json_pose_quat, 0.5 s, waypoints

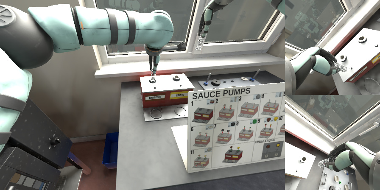R 692 -173 372, 0 1 -100, 100 -9 0, 14, tips 12 24 104, 20 49 105, 5 52 105. L 633 10 241, 0 -1 -100, -98 -21 1, 14, tips 13 -25 105, 20 -52 106, 5 -53 105. Base. Head 6 30. Camera 192 9 486, 74 9 -67, 10 -99 -2
{"right": {"position": [0.692, -0.173, 0.372], "rotation": [0.004, -0.737, -0.676, -0.004], "gripper": 0.014, "thumb": [0.012, 0.024, 0.104], "index": [0.020, 0.049, 0.105], "middle": [0.005, 0.052, 0.105]}, "left": {"position": [0.633, 0.010, 0.241], "rotation": [0.004, 0.777, -0.630, 0.001], "gripper": 0.014, "thumb": [0.013, -0.025, 0.105], "index": [0.020, -0.052, 0.106], "middle": [0.005, -0.053, 0.105]}, "base": [0.000, 0.000, 0.000], "head": [0.104, 0.525]}

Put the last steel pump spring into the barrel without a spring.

{"right": {"position": [0.693, -0.173, 0.372], "gripper": 0.000, "thumb": [0.013, 0.038, 0.100], "index": [0.018, 0.045, 0.103], "middle": [0.005, 0.044, 0.102]}, "left": {"position": [0.707, 0.014, 0.227], "rotation": [0.003, 0.777, -0.630, 0.003], "gripper": 0.001, "thumb": [0.015, -0.041, 0.100], "index": [0.018, -0.043, 0.103], "middle": [0.006, -0.047, 0.103]}}
